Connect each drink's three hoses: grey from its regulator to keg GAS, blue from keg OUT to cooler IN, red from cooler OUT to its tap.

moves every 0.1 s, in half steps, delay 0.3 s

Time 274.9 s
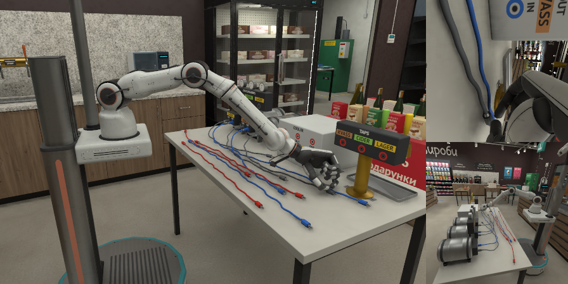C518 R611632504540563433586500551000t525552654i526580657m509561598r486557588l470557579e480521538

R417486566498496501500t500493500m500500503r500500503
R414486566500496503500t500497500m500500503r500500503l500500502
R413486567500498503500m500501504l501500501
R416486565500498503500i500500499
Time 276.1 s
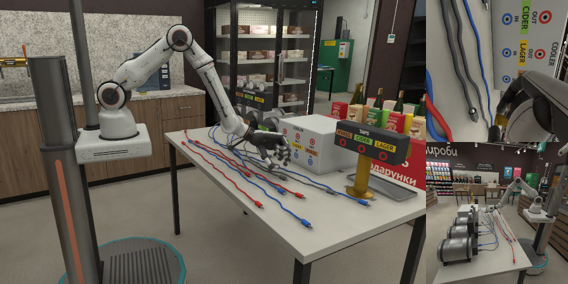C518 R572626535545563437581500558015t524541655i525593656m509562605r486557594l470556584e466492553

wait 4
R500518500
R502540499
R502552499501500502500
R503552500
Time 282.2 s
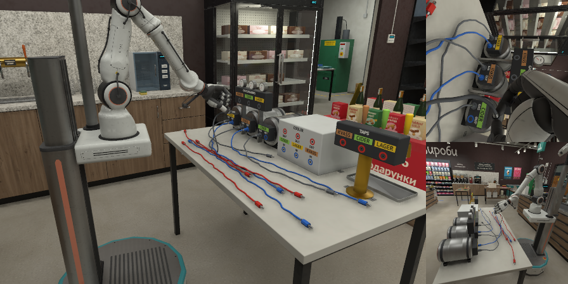C518 R520583623577562489513501599000t524553654i526585657m509564589r485561579l469560572e413459561

R501486602503478500500
R504486602503476500500
R505488604503476500500
R505488604501478502500
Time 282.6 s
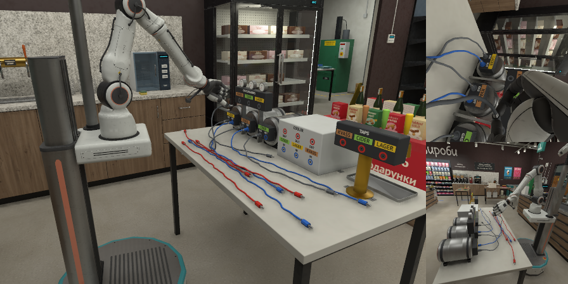C518 R520579649578562503495501600000t524553654i526585657m509564589r485561579l469560572e417462568

R504486602501478502500
R502484604503476500500
R502486601503476500500
R505488601503476500500
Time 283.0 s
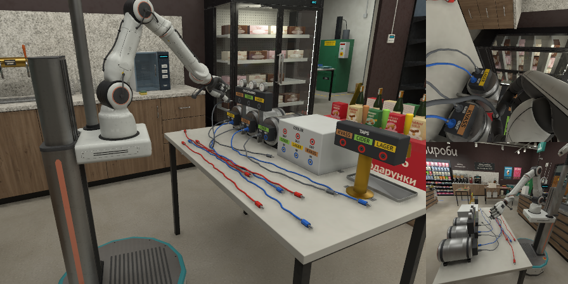C518 R521577672576563515479502598000t524553654i526585657m509564589r485561579l469560572e423466577

R509488600504478502500
R514492593504480502500
R525498566503484500500
R533506535
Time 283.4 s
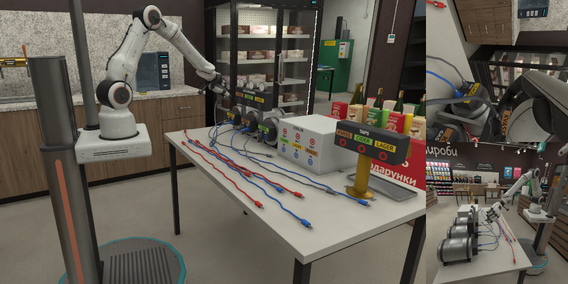C518 R523575695573563528463501593000t524553654i526585657m509564589r485561579l469560572e430472586

R523504512503496500500
hold
hold
R499496498t505526485i505473483
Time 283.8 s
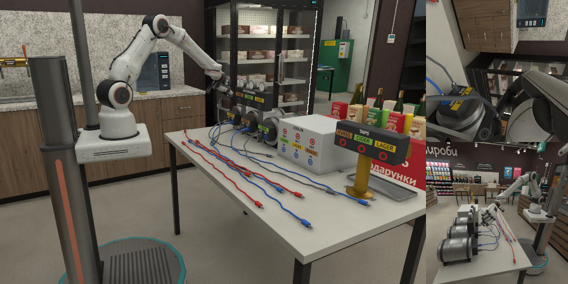C518 R528576705570563533457501590000t524553654i526585657m509564589r485561579l469560572e436478592

Rt504523487i504476486m500501498r500501499
R502502499t504518490i504480489m500501497r500502497l500501498
R511518498500498503500t503514493i502484492
R524536498497496505500m500500499r500501499l500500499
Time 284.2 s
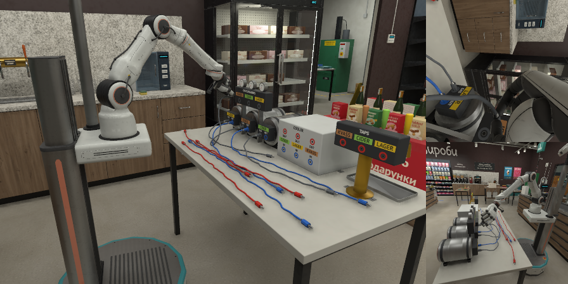C518 R528575706570563534456500590000t524553654i526585657m509564589r485561579l469560572e437479592

R533538501497498505500t503517492i498482490m500499501r500500501l501499501
R531528505498498504500t504520490i502479488m500499502l501499502
R517512504t505523487i504477486r500499501
R504500499t505526485i504474484
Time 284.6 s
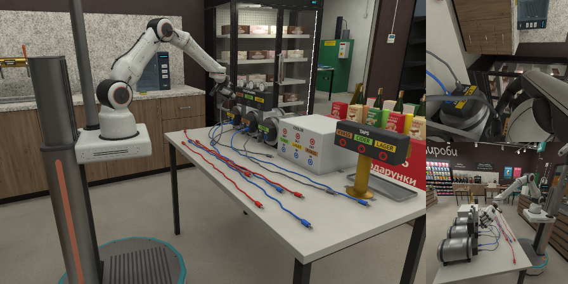C518 R533582706568566534455501589001t524552654i526584657m509565586r486562577l468560570e442484595

Ri505475484
Rt504522488i505479488m500501499r499501499l500501499
Rt503518490i503482490m500501498r499502498
Rt503514493i503486493
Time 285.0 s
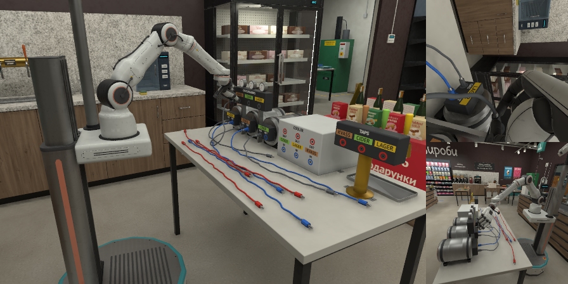C518 R535584707567566534454500589001t525552655i526584657m509564588r486561579l468560571e444487596

Rt502513493i503487493m500499500r500500499
R500496497m500499502r500499501l501499501
hold
hold
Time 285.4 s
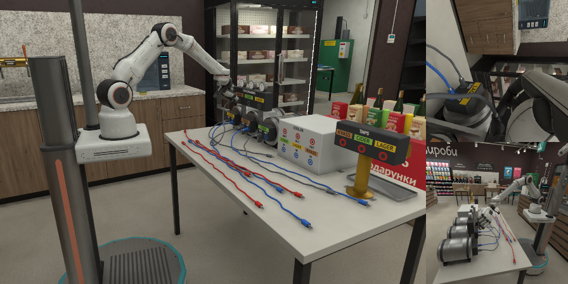C518 R535584707567566534454500589001t525552655i526584657m509565586r485562577l468561570e444487596

hold
R499498498500500503500
R498498501
R501498502
R503498503l501500501
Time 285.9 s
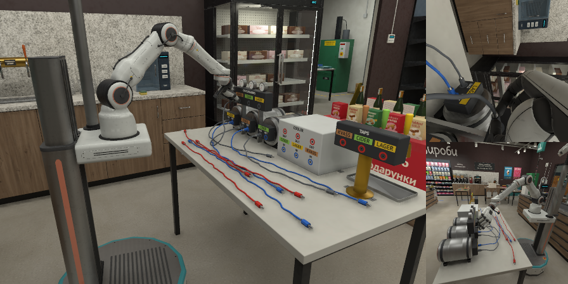C518 R535584707567566534454500589001t525552654i526584657m509564588r485561579l468560571e444487596

R503498503
R503498503t502515492i502485492m500500501
R505496503t502518491i502483491
R507496502t502521489i503480489
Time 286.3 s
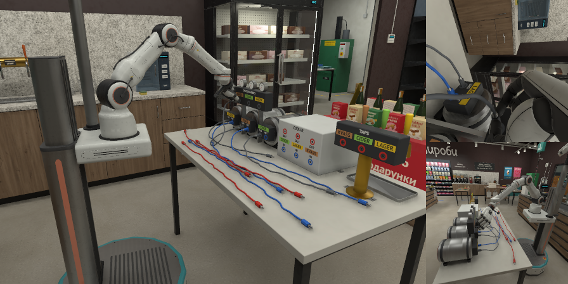C518 R536585708566567534454500589001t525552654i526584657m509564588r485561579l468560572e445488596

R508496501t502524487i504478487
R507498499500500500500t502527485i505476486
Rt503529483i506473484
R504498499i503473483
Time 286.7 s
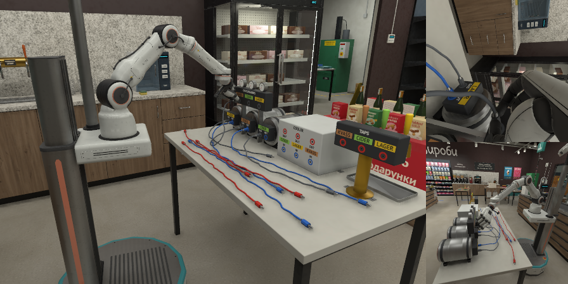C518 R536584708566567534454500589001t527552654i525584656m509564589r485562579l468560572e445489597

Rt503529483
hold
hold
hold
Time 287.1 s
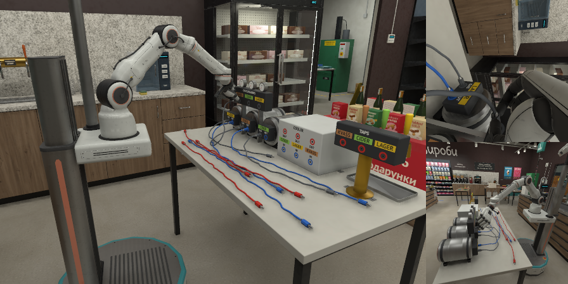C518 R536585709566567534454500589001t527552654i525584656m509564589r485562579l468560572e445489597

R499496493
R492494488
hold
R498494494t502526485i505476486m500500499l501500500
R505496496t501522488i504480489m500501497r500501498l500501498
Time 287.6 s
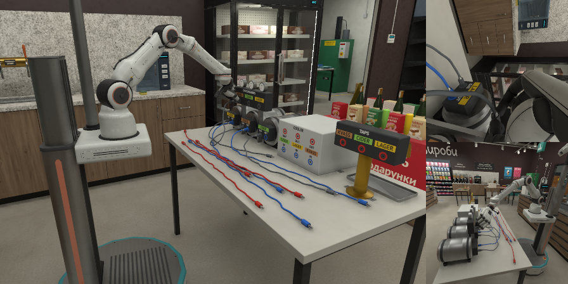C518 R536584708566567534454500589001t526552654i525584656m509564589r485562579l468560572e445488596

R509496498t500518491i503483492m500501496r500501497
R507496499t500515492i503486493m500501498r500501498
R507496502t501518490i504483491m500500501r500500501l501499501
Rt501521489i504480489m500499502
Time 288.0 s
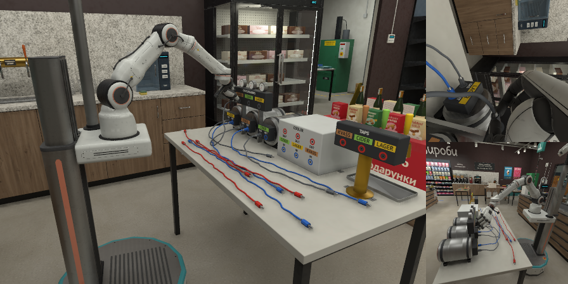C518 R536584707566567534454500589001t526552654i525584656m509565588r485562579l468560571e445488596

Rt501524487i503478487m500499502l501499502
Rt503526485i504475485
Rt504529483i505472482m500500501
Ri503472482r500499500
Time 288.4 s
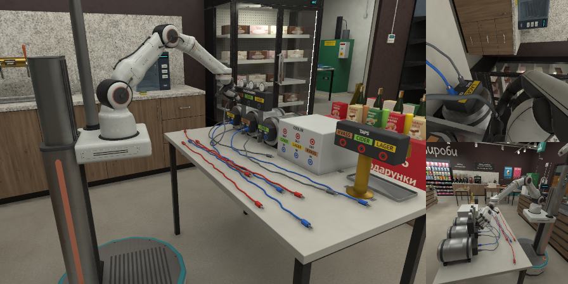C518 R537584708566567534454500589001t525552654i526584657m509565587r486562578l468560571e445489596

hold
hold
hold
R503494500
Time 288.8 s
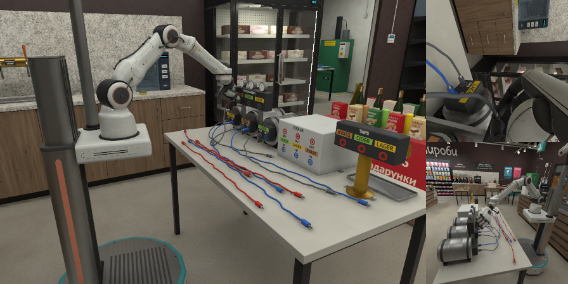C518 R537584708566567534454500589001t524552654i526584657m509564588r486561579l468560572e445489596

R506494500
R510494502
R514494504
R515494505500502500500
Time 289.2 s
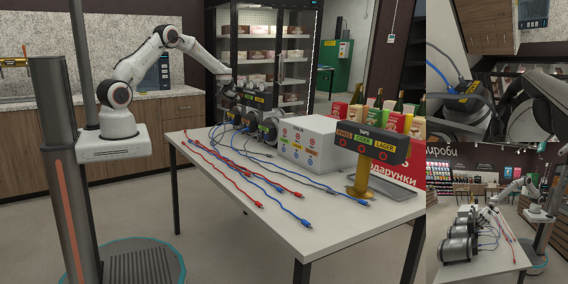C518 R537584708566567534454500589001t525552654i526584657m509564588r486561579l468559572e446489596

R514494504500504500500
R516492507
R519494507502504499500
hold
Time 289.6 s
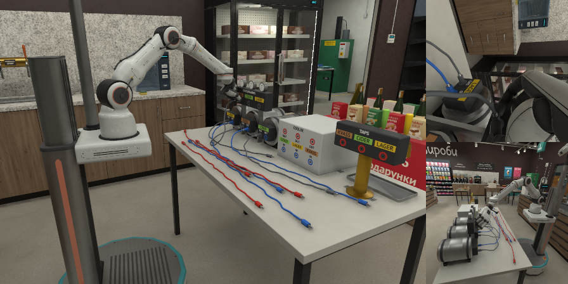C518 R539584709566568534454500589001t525552654i526584657m509564588r486561579l468559572e446491597

hold
R507500499
R505500496500500500500
hold
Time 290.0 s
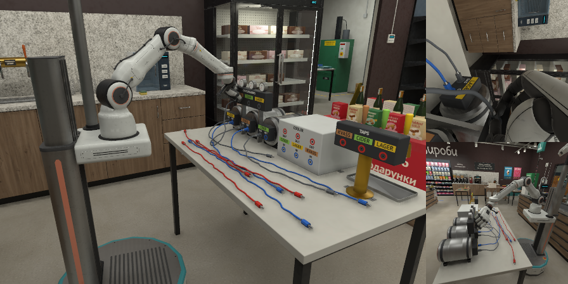C518 R540583709566567533456500590000t526552654i526583656m509564588r486561579l468559572e447491598

hold
R504500499t502522488i504479488
Rt500508497i501492497
Rt500499500i501500500
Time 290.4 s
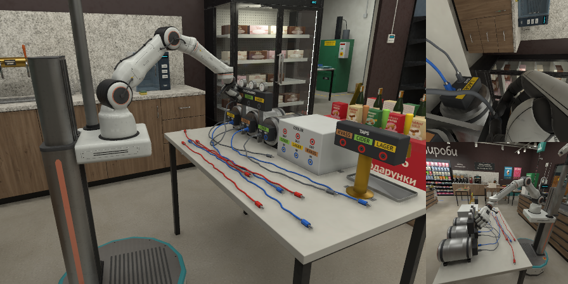C518 R540583709566567533455500589000t526553654i526584656m509564588r486561579l468559572e447491598

Ri500502500
Rt500498500i500503500
Rt500497500i500503500
R499498496t500495500i500504500
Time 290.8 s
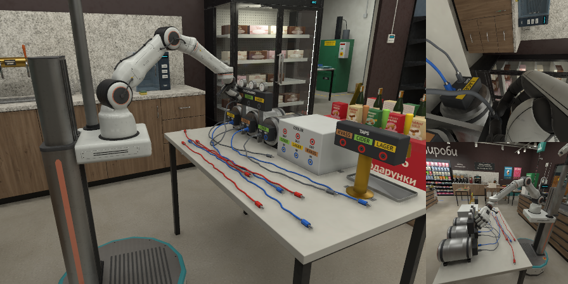C518 R541583710566567533455500589001t526552654i526583656m509564588r486561579l468559572e447491598

Rt500497500
Ri500501500
hold
R496498495
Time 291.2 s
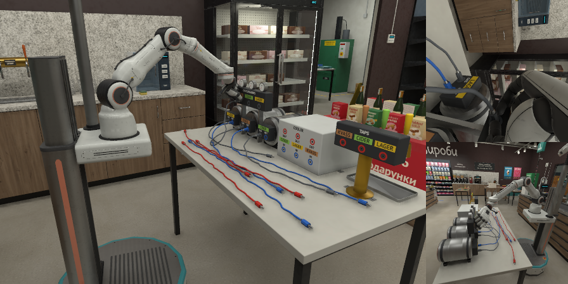C518 R541584709566567533455501590007t526548654i526588656m509564588r486561579l468559572e447491598

R484502493503500497500
R467506489503500495500t498503500i499498500m499497517r500496515l502496513
R460510487503502495500t498505500i499496501
R463508487503502495500t499500500i500496501
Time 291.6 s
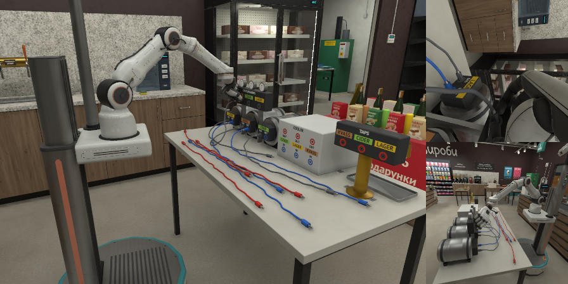C518 R541584709567567533456500590008t526547654i526588656m509564588r486561579l468559572e447491597

R475508490502502496500i500495500m500501504
Ri501494500
Ri500494500
Ri501495500
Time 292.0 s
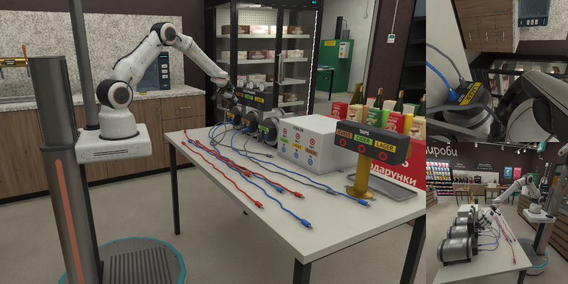C518 R533586707570563534457500590003t524549655i525585657m509561605r486557594l470555585e442486596

R499496498i501494499
R499494498i501494499
R497492497t501508497i501493496m500500499r500500499l500500499
R499492498t500503500i500498500m500501500r500500501l501500500
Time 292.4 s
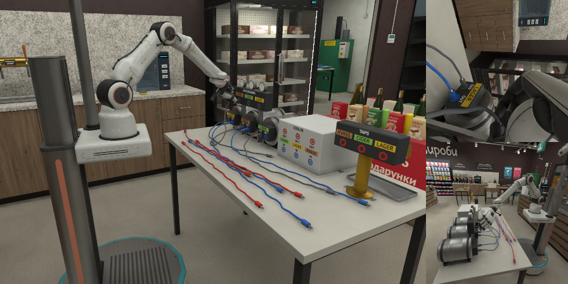C518 R533586707570563533457500590001t524548654i526578657m509561605r486557594l470555585e442486596

R504494499t500505500i501496499r500500501
R508496501t500507498i501493497m500500499r500500499l500500499
R514494504t502516493i503485491m500500496r500500496l500500497
R518494506t503524488i505478485m500500495l501500496
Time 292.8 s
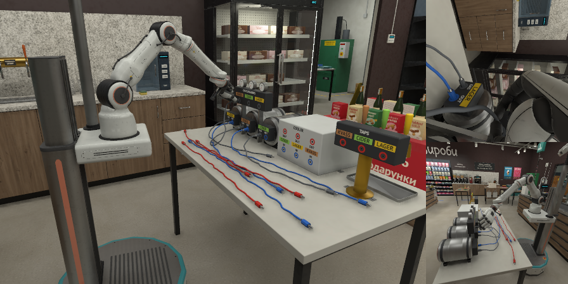C518 R533586707570563533457500590000t525550654i527575657m509562605r486557594l470555585e442486596

R522494505t504529484i506474481m500500495r500500496l501501496
R526492506t503530483i506473480m500500496r500500496l501501496
R531492508i506473481m500500496r500500496l501501496
R529490506t503528486m500500496r500501496l500501497
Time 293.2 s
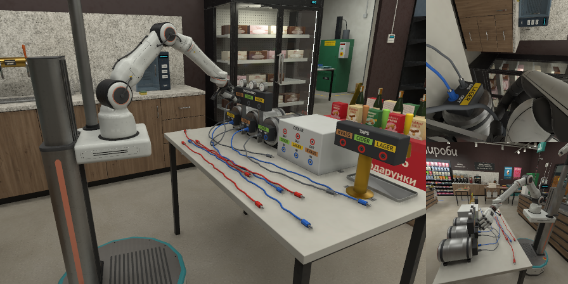C518 R534586708570564534456500590000t526551654i527575656m509562600r486557590l470556581e443487597

R522486507i505475484m500500496r500501496l500501497
Rt502527487m500500496r500501496l500501497
R521486509m500500496r500501496l500501497
R519486510m500501496l500501497
